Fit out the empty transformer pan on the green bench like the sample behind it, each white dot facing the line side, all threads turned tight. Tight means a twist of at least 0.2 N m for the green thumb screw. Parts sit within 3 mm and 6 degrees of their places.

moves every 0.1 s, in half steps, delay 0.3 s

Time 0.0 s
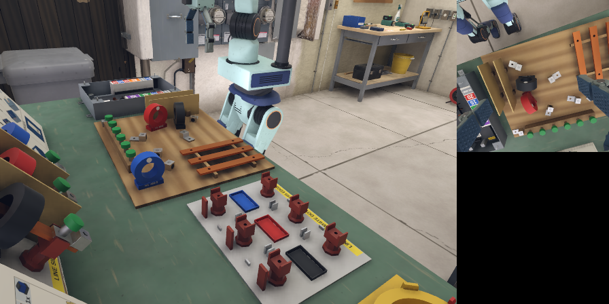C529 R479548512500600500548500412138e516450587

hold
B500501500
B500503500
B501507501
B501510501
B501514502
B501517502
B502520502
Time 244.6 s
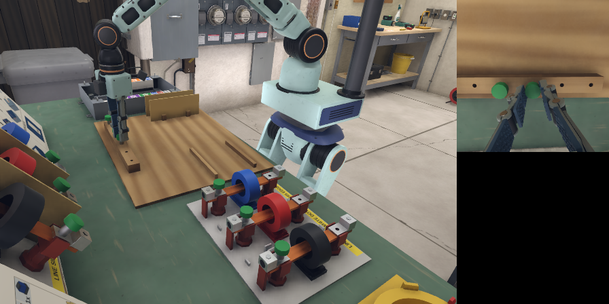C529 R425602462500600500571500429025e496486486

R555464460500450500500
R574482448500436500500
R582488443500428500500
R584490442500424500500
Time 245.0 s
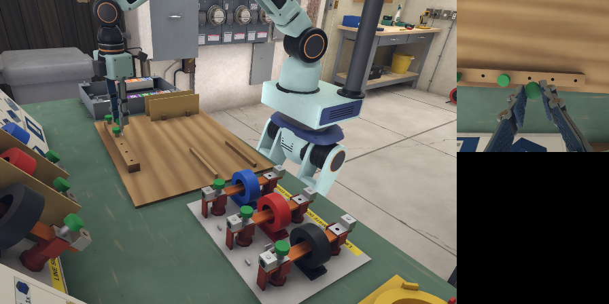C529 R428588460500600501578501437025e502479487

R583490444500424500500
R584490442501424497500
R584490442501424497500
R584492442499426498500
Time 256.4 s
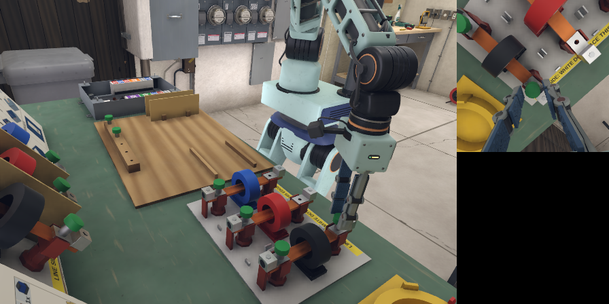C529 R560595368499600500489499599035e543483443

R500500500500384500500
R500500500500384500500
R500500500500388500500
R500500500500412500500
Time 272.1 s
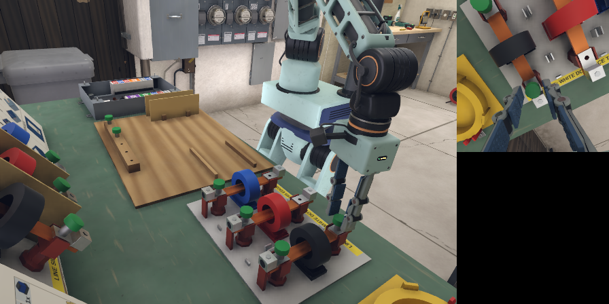C529 R560596368499600501459499591036e541484443

R500500500502384499500
R500500500502388499500
R500500500499414498500
R500500500499442498464
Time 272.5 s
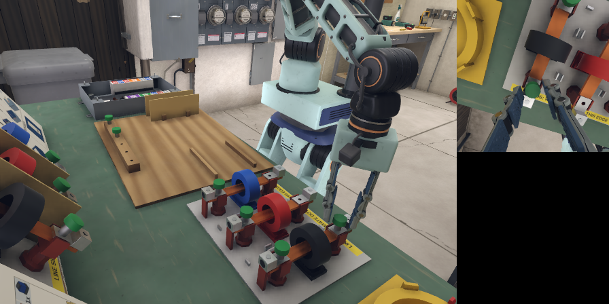C529 R561596368499600500404499528036e534488443

R500500500500470500500
hold
hold
R500500500500506500500
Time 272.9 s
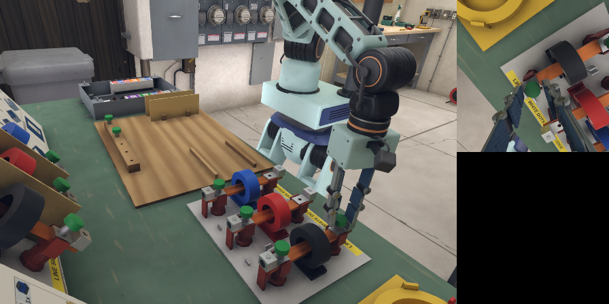C529 R561596368500600500404500472032e529492443

R500502500500536500500
R500502500500572500500
R500502500500598500500
R500502500500610500500
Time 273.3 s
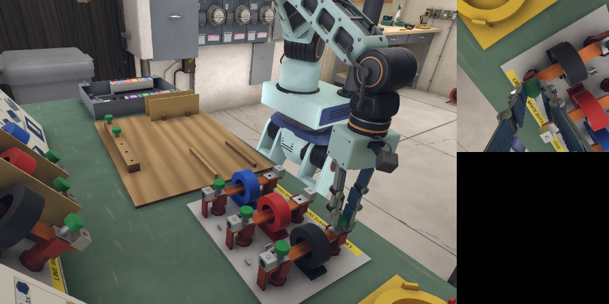C529 R561596368500600501403500474025e529492442

R500502500500616500500
R500502500500616500500
R500502500500616500500
R500502500500618500500
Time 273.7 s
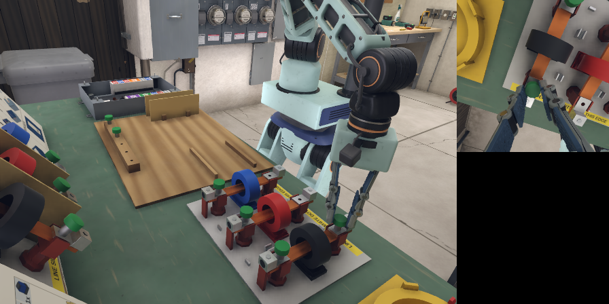C529 R561596368500600501411499546025e534488443

R500502500500616500500
R500502500501614502500
R500502500501616502500
R498502501501616502500
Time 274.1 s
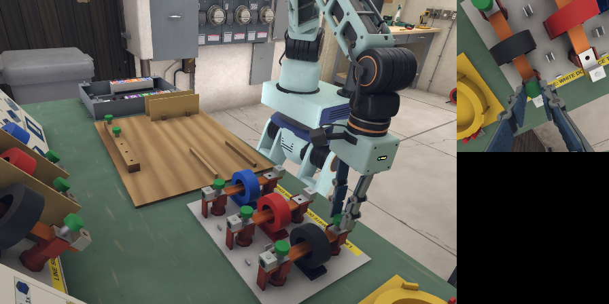C529 R561596368500600500478500598025e541484443

R498502501500616500500
R498502501500618500500
R500502500501616502500
R500502500503616501500
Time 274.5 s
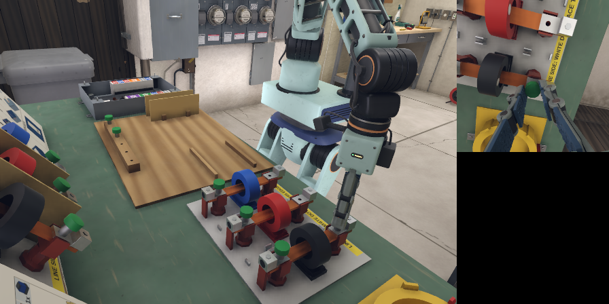C529 R561596368500600500560500580025e548481443

R498502501500616500500
R498502501500616500500
R500502500500616500500
R500502500500616500500
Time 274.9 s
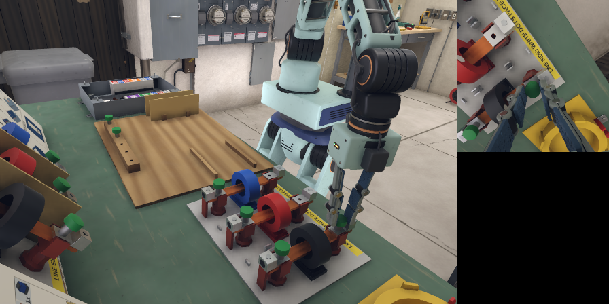C529 R561596368499600500600501505025e555480443

R500502500500618500500
R500502500500616500500
R500502500500618500500
R500502500500616500500
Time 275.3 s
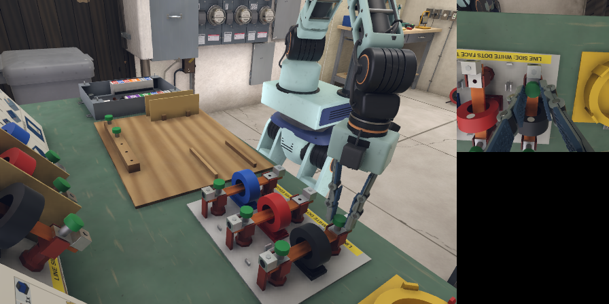C529 R560596368499600500569501428025e563479443

R500502500500616500500
R500502500500616500500
R500502500501616502500
R500502500501616502500
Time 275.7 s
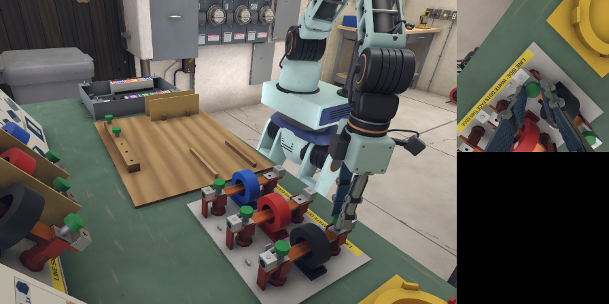C529 R560596368500600500489500401025e570480443

R500502500500620500500
R500502500500616500500
R500502500500590500500
R499502498500560500500
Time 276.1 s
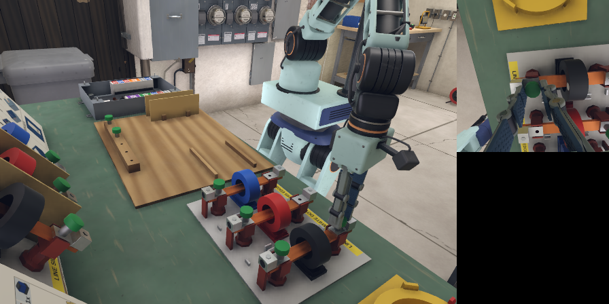C529 R560596368499600500418500443026e577481442

R500502500500532500500
hold
hold
R500502500501502502516
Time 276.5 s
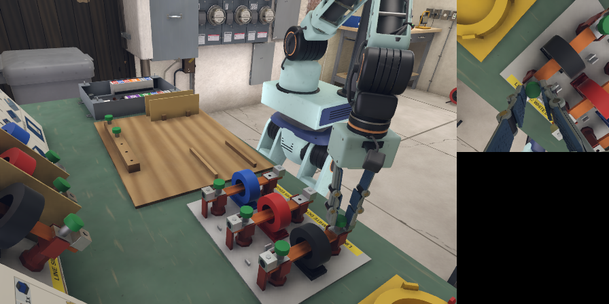C529 R561596368500600500400500497026e582483442

hold
hold
hold
R500496500
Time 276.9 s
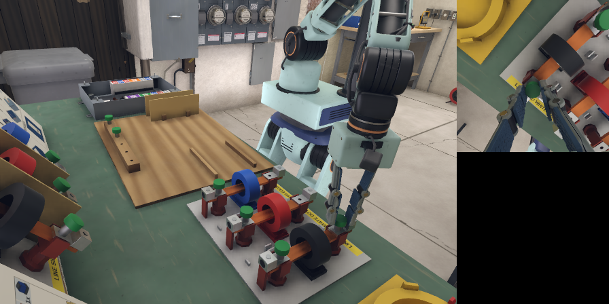C529 R561596368499600500400499499028e583483442

R500478500
R498458501500498500500
R487442509500492500500
R472438520500482500500
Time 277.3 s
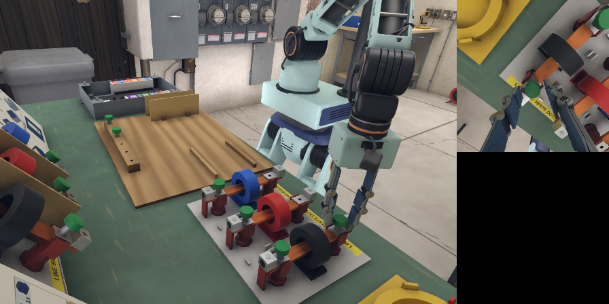C529 R561595368499600501400499500041e583483442

R445458540500462500500
R424488559500446500500
R405506570500436500500
R401510575500432500500
